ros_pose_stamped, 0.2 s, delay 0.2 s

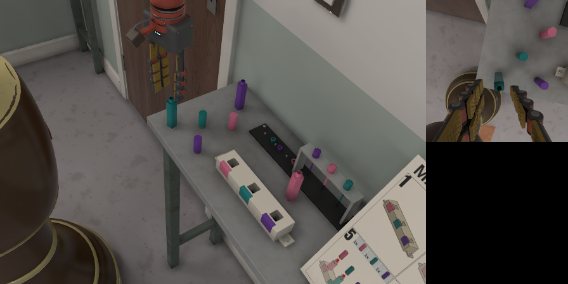R 449 -149 120, 1 0 -100, 20 -98 0, 44. Base. Camera 92 -730 729, 43 50 -76, 81 -59 7
pose: {position: {x: 0.4495, y: -0.1491, z: 0.1199}, orientation: {x: 0.995, y: 0.103, z: 0.003, w: 0.002}}
gripper: {position: 0.0439}
base: {forward: 0.0000, left: 0.0000, turn_left: 0.000}

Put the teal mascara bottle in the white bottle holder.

pose: {position: {x: 0.4511, y: -0.1528, z: 0.0814}, orientation: {x: 0.994, y: 0.109, z: 0.002, w: 0.001}}
gripper: {position: 0.0310}
base: {forward: 0.0001, left: -0.0002, turn_left: 0.000}
